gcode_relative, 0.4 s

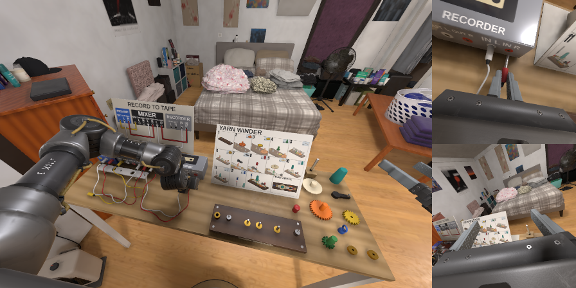R 450 -418 1148, 96 26 -7, 24 -95 -18, 110. L 527 188 826, 50 -6 -86, -6 -100 3, 13. Base. Camera 140 12 1438, 74 11 -66, 15 -99 0

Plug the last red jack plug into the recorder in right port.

T2 G91 G1 X7.1 Y0.3 Z-0.1 A0.0 B0.0 C0.0 S0.1
